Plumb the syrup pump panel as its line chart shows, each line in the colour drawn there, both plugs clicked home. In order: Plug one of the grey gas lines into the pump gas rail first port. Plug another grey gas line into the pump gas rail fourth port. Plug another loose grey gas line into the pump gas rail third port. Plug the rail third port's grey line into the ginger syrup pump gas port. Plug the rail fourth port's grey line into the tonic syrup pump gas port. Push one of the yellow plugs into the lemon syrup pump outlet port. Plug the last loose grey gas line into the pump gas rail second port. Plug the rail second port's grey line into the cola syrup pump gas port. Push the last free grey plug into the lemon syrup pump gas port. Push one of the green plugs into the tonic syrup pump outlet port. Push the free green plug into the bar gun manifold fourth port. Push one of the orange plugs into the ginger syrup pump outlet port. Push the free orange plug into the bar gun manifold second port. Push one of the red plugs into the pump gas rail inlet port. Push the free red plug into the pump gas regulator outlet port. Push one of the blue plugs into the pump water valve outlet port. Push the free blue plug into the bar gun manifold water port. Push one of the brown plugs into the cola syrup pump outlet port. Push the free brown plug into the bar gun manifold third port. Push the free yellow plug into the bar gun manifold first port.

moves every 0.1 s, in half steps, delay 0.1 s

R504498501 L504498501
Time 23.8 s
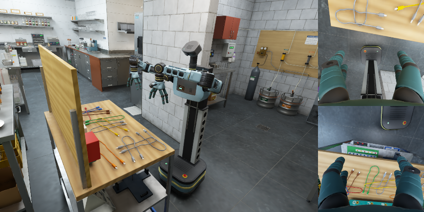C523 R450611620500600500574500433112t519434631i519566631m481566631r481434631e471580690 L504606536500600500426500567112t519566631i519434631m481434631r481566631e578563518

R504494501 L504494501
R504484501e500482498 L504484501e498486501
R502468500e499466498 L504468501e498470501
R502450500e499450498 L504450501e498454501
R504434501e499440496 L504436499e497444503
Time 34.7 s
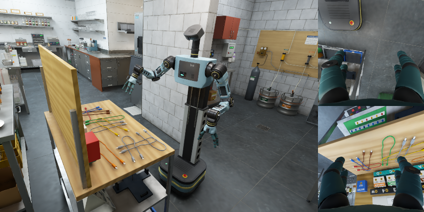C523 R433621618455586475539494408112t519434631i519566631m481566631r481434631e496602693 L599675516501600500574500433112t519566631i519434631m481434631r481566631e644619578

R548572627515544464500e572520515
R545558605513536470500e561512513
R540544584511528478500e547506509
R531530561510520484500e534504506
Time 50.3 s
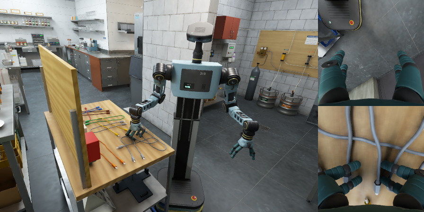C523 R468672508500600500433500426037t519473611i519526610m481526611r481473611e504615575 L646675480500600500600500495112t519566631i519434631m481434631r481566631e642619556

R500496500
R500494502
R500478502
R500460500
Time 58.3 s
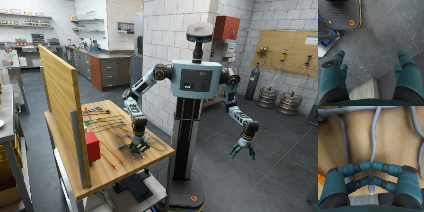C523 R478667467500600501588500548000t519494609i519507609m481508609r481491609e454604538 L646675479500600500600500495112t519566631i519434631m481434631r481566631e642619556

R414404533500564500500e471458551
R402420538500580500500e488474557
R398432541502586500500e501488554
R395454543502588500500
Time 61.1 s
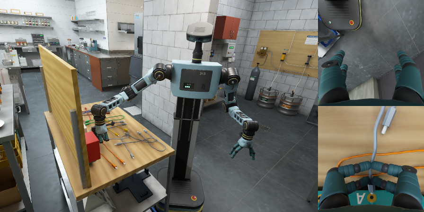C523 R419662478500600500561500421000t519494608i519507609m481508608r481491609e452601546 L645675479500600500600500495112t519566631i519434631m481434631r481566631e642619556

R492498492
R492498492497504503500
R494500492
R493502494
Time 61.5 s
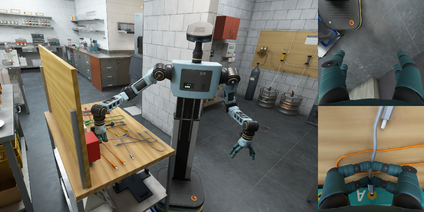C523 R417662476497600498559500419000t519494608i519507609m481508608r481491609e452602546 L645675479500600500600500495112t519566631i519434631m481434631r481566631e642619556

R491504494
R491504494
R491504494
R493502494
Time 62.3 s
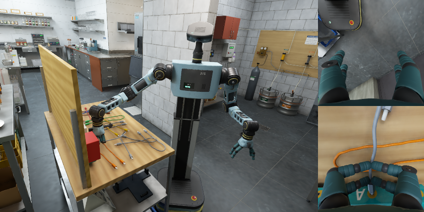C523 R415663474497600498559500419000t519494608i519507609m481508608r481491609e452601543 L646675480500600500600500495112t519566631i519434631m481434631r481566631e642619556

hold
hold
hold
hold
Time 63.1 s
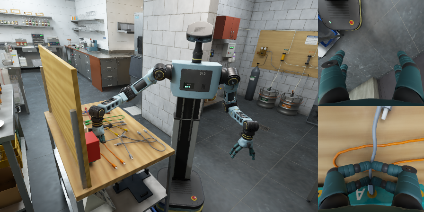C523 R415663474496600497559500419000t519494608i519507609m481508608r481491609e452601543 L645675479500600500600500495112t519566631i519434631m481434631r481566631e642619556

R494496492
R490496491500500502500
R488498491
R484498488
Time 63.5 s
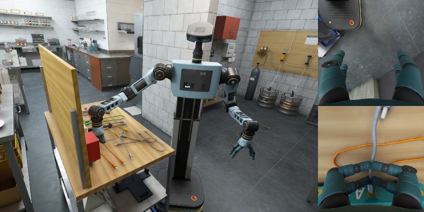C523 R414663473496600498559500419000t519494608i519507609m481508608r481491609e452601542 L646675480500600500600500495112t519566631i519434631m481434631r481566631e642619556

R482500488
R479500485
R478500482
R479500485
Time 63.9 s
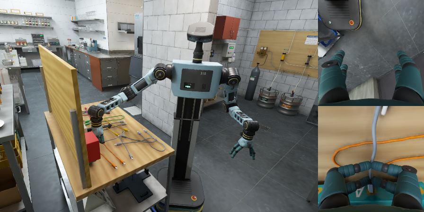C523 R413662472495600497559500419000t519494608i519507609m481508608r481491609e451601540 L646675480500600500600500495112t519566631i519434631m481434631r481566631e642619556

R476500482
R472500479
R495506495
hold
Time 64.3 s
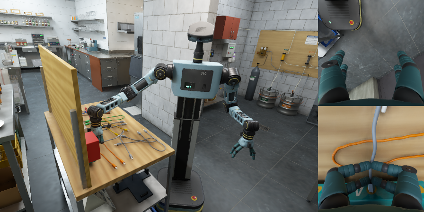C523 R413662472495600497559500419000t519494608i519507609m481508608r481491609e451601539 L647675480500600500600500495112t519566631i519434631m481434631r481566631e642619556

hold
R493504494
hold
R493504494
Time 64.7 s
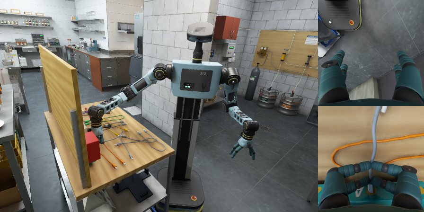C523 R413663472495600497559500419000t519494608i519507609m481508608r481491609e451601541 L646675480500600500600500495112t519566631i519434631m481434631r481566631e642619556

R498504500
R503502503
R505502505
hold
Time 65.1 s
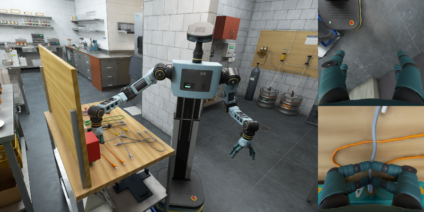C523 R413663472495600497559500419000t519494608i519507609m481508608r481491609e451601541 L646675480500600500600500495112t519566631i519434631m481434631r481566631e642619556

hold
hold
R502498500500500500500
hold
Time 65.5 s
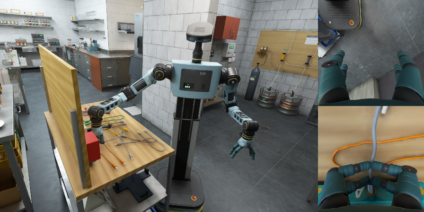C523 R413663472495600497559500419000t519494608i519507609m481508608r481491609e451601542 L645675479500600500600500495112t519566631i519434631m481434631r481566631e642619556

hold
hold
hold
R503500505t500509491i500485485m500485485r500516485
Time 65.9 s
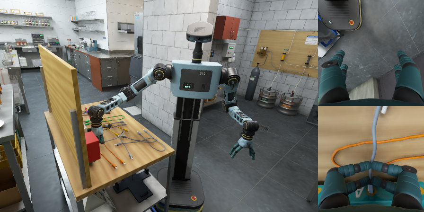C523 R413663472495600497559500419000t519494608i519507609m481508608r481491609e451601542 L645675479500600500600500495112t519566631i519434631m481434631r481566631e642619556

R505502505t500495498i500500496m500500496r500501496
R505502505502500499500t500485502i500516502m500515502r500486502
Rt500481503i500520503m500519503r500482502
Rt500483503i500519503m500519503r500482503
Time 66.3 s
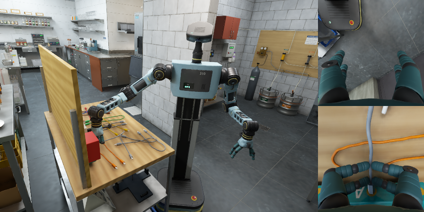C523 R413663473495600497559500419001t519491607i519508608m481509607r481490608e451601542 L645675479500600500600500495112t519566631i519434631m481434631r481566631e642619556

Rt500492501i500509501m500509501r500491501
R501498502t500498500
hold
hold
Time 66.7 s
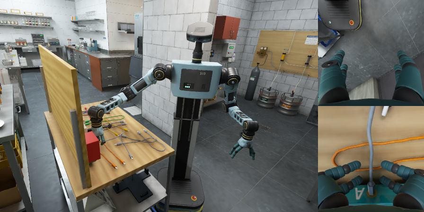C523 R414663473496600498559501419037t519474611i519526611m481526610r481474610e451601541 L645675479500600500600500495112t519566631i519434631m481434631r481566631e642619556

hold
R502496500
hold
R503494503
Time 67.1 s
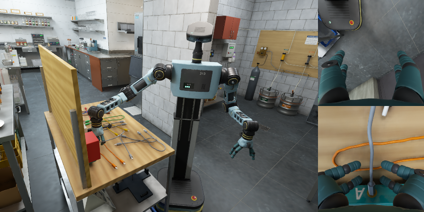C523 R413663473496600498559501419036t519474611i519526611m481526610r481474610e451601542 L645675479500600500600500495112t519566631i519434631m481434631r481566631e642619556

R503492503
R505482505
R509470506
R530460522500500498500
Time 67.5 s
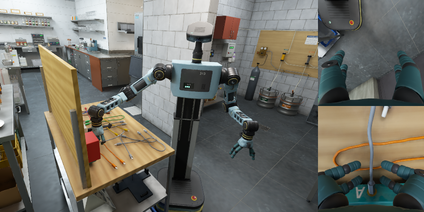C523 R414662473496600498559501419036t519474611i519526611m481526610r481474610e451601542 L645675479500600500600500495112t519566631i519434631m481434631r481566631e642619556

R558458543503500495500
R571464554
R569472556506500493500
R557480547
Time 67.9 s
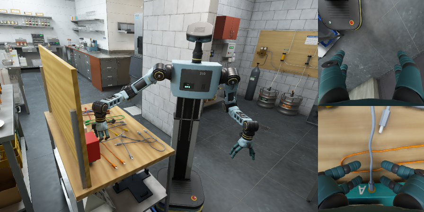C523 R419656477497600498559500419036t519474611i519526611m481526610r481474610e452601550 L645675479500600500600500495112t519566631i519434631m481434631r481566631e642619556

R543488535
R528492521503500497500
R514496512
hold
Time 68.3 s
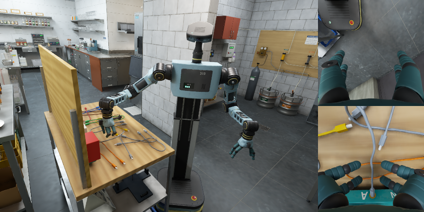C523 R428653485499600500559501419036t519474611i519526611m481526610r481474610e455602556 L646675479500600500600500495112t519566631i519434631m481434631r481566631e642619556

hold
hold
hold
hold
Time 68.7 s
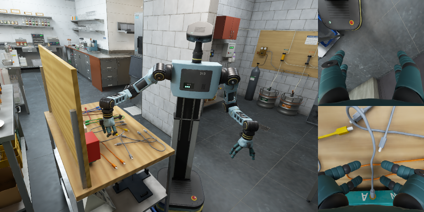C523 R429653485500600501559501419036t519474611i519526611m481526610r481474610e455602557 L645675479500600500600500495112t519566631i519434631m481434631r481566631e642619556

R502500500
R502500499
hold
hold
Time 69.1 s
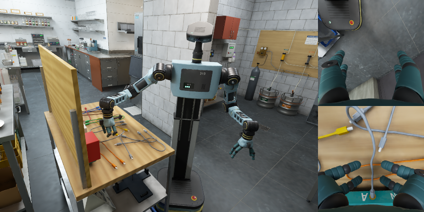C523 R429653485500600501559501419036t519474611i519526611m481526610r481474610e455602556 L645675479500600500600500495112t519566631i519434631m481434631r481566631e642619556

hold
hold
B497497500
B491492500
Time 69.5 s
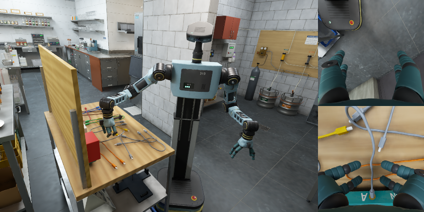C523 R429653485500600501559501419036t519474611i519526611m481526610r481474610e455602556 L645675479500600500600500495112t519566631i519434631m481434631r481566631e642619556

B483485500
B475478500
B467472500
B461467500
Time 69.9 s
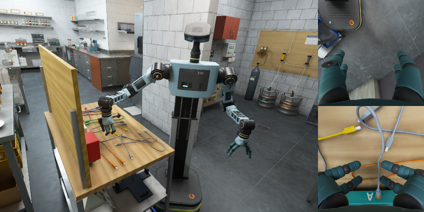C523 R424653491500600501559501419036t519474611i519526611m481526610r481474610e450602563 L641675486500600500600500495112t519566631i519434631m481434631r481566631e637619563

B456463500
B452459500
B449456500
B447455501
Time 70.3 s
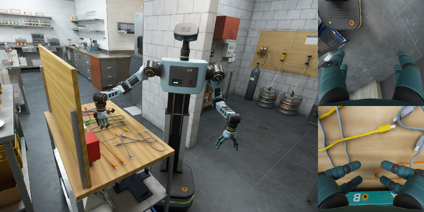C523 R410653510500600501559501419036t519474611i519526611m481526610r481474610e436602582 L626675505500600500600500495112t519566631i519434631m481434631r481566631e622619581

B446454501
B447455500
B449457500
B453460500
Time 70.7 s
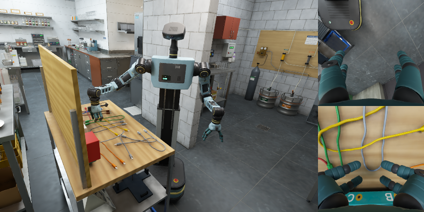C523 R392653534500600501559500419036t519474611i519526611m481526610r481474610e418602605 L608675529500600500600500495112t519566631i519434631m481434631r481566631e604619605

B457463500
R505498497 B463468500
B469474500
B476480500
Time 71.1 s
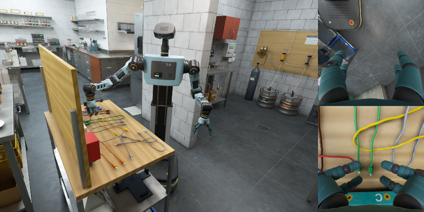C523 R377653553500600501559500419036t519474611i519526611m481526610r481474610e403602624 L593675548500600500600500495112t519566631i519434631m481434631r481566631e590619624

B484486500
B492493500
hold
hold
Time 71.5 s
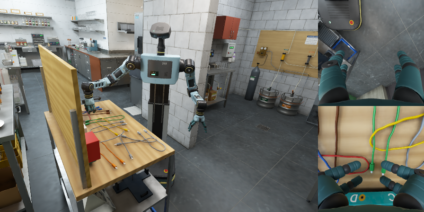C523 R371653561500600501559500419036t519474611i519526611m481526610r481474610e397602632 L587675556500600500600500495112t519566631i519434631m481434631r481566631e584619632

hold
hold
hold
hold
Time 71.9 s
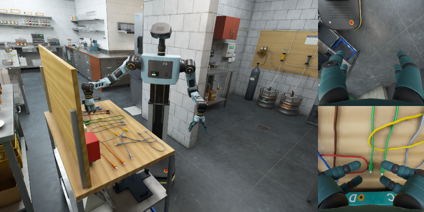C523 R372653560500600501559501419036t519474611i519526611m481526610r481474610e397602632 L588675555500600500600500495112t519566631i519434631m481434631r481566631e584619631

hold
hold
R524498487500508500500
R548500470500516500500
